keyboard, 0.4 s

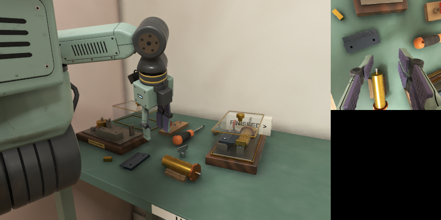R -32 225 605, -2 94 34, 72 -22 66, 46. Base. Camera 1143, -1 28 96, 100 3 0

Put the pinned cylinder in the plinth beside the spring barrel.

> d51 f19 s57 k9 q5 j5
